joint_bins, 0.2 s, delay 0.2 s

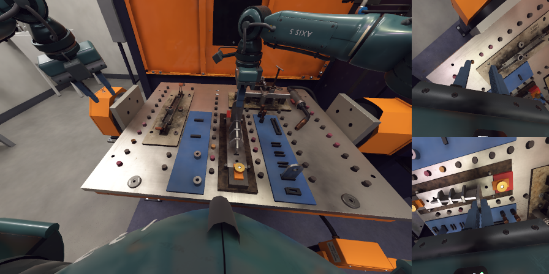R joints 110 16 -100 70 -71 92 -37, 535 -70 134, 1 0 -100, 100 -1 1, 6. L joints 108 68 -82 105 -86 99 -101, 457 341 186, 27 0 -96, 63 -76 18, 38. Torso joints 252. Base. Head 5 45. Camera 110 7 382, 70 6 -71, 9 -100 0

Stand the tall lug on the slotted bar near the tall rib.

127 128 128 130 128 127 130 1 128 128 128 128 128 128 128 88 128 128 128 128 128 128
